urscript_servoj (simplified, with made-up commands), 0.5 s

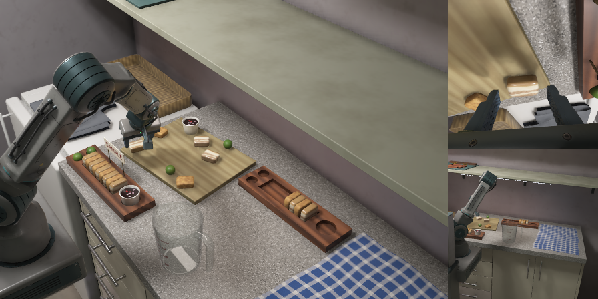R joints 45 35 63 124 -9 26 -61, 482 149 69, 10 48 -87, -98 21 0, 62. Torso joints 538. Base. Camera -56 -1026 979, 48 65 -60, 81 -59 0
servoj([0.7850, 0.6167, 1.1016, 2.1659, -0.1511, 0.4594, -1.0633])
rq_move(111)
set_torso([0.538])
set_base([0.000, 0.000, 0.0000])

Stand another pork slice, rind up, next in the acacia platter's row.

servoj([0.7027, 0.6522, 1.0387, 2.1538, -0.1795, 0.4191, -1.0474])
set_base([0.000, 0.000, 0.0001])
